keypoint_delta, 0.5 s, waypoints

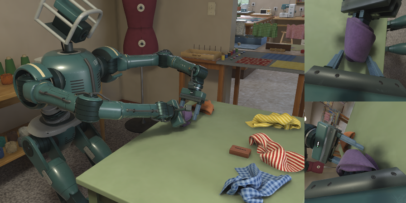R 144 527 1213, 57 41 72, 30 70 -64, 4. L 153 539 1239, -29 88 -37, -79 -1 61, 68. Base. Camera 1362, -1 35 94, 100 2 0

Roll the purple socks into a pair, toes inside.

R500500500501502497499496503 L499500499509500494491500507
